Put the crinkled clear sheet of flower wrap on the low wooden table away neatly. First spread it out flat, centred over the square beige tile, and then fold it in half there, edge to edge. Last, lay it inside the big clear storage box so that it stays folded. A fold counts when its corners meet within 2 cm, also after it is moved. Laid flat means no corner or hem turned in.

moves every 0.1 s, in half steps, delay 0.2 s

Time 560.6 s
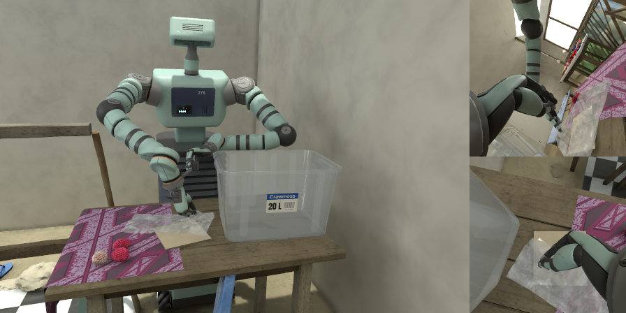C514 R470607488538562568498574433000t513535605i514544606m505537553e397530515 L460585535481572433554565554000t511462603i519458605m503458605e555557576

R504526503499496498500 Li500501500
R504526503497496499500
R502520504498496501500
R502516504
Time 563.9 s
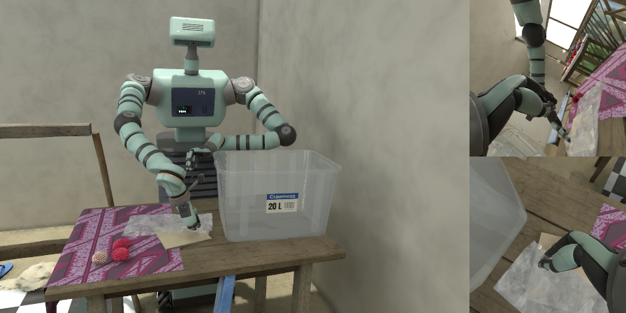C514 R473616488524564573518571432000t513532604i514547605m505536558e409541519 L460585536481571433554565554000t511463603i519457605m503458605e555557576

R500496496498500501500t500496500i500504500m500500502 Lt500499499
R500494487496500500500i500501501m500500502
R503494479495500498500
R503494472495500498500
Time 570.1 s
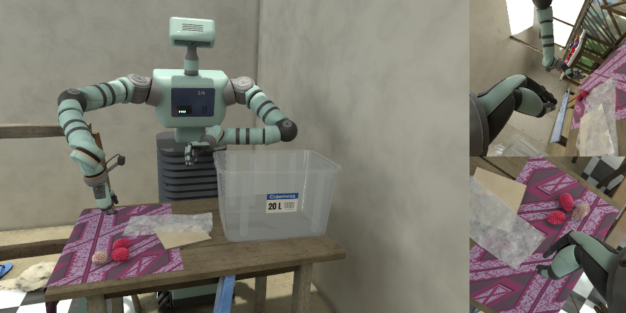C514 R407602484508565576512575435009t513523604i513555606m505537562e363523522 L461574525489574434559558556000t511463603i519458605m503458605e554547567

L510422431505496482500e493408457
L524424434507494486500e503408472
L542430438509494491500e518410492
R511496499 L569444450514490496500e538422515
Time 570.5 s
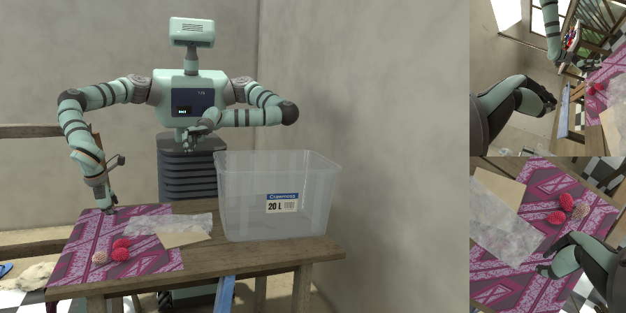C514 R407602484508565576512575435009t513523604i513555606m505537562e363523522 L464558509501578438564548561000t511463603i519458605m503458605e553527558

R526496494 L593460463516488501500e555438538
R548496489501500502500 L607472474517486508500e563450554
R566496485501502502500 L612480481517486512500e563460563
R575494480 L614484484517486512500e555462565
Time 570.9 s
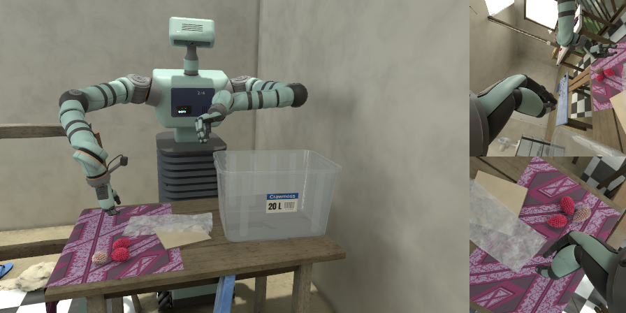C514 R413602482508564576512575435009t513523604i513555606m505537562e368524520 L483549500505585447558540571000t511463603i519458605m503458605e564512565

R577498480501502502500 L614484484518484511500
R576500482 L613482487516484510500
R571504487500502500500 L612484490513484509500
R566508489500502500500 L612482494509480509500
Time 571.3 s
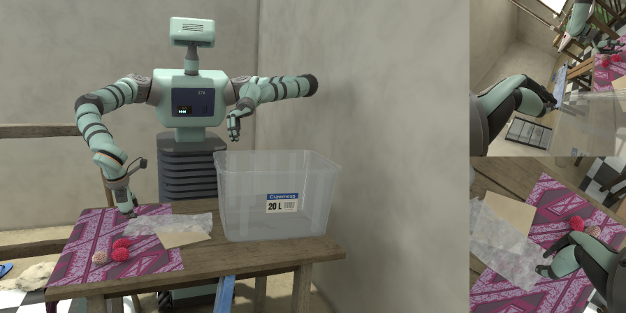C514 R429602478508563577510576436009t513523604i513555606m505537562e384527516 L508546496502591459546535582000t511463603i519458605m503458605e575504580

R560512492 L613478500505478511500
R557516495501500502500 L616476508500474509500
R554520497 L618476511495470509500
R542516500 L618476516493470508500
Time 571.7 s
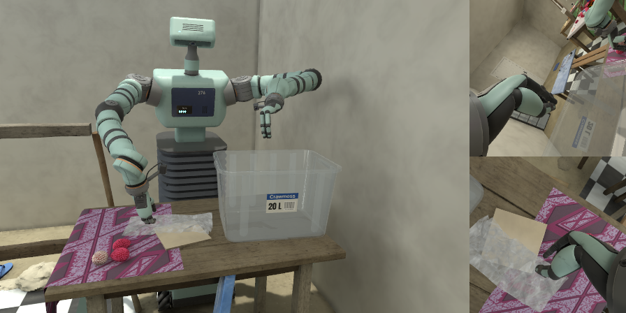C514 R442605475508563577509577437009t513523604i513555606m505537562e396531515 L530543495501593463531535588000t511463603i519458605m503458605e580500590

R527508505498502501500e592524527 L617474518490468507500e511486557
R512500507e553512519 L615472519489468505500
L613472520489468505500
L612472518489468505500
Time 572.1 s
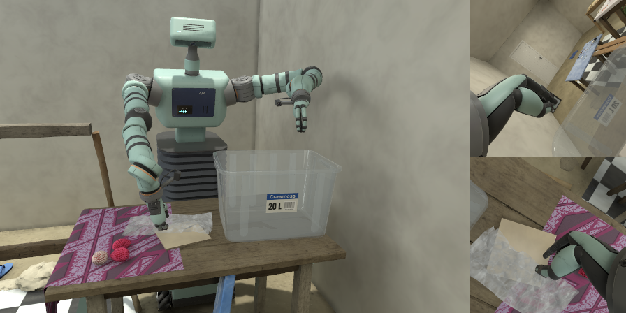C514 R451608474508562578508577437009t513523604i513555606m505537562e420538521 L561537499505590458505542590000t511463603i519458605m503458605e584496608

L608474518490468507500
L594478516492472506500
L575480514493478503500
L551486509495484503500
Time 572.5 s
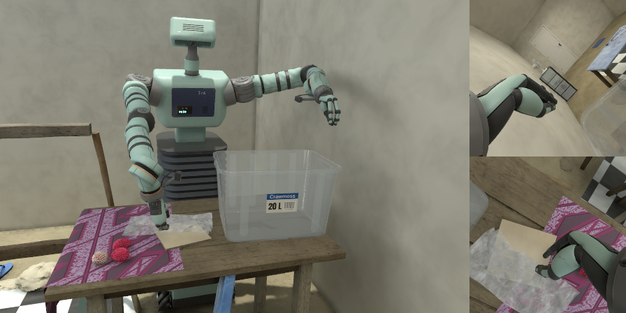C514 R450608474508563578508577437009t513523604i513555606m505537562e421538521 L585532502510588453482548586000t511463603i519458605m503458605e584495617

L527490505
L510492502499496498500
L501494502
hold
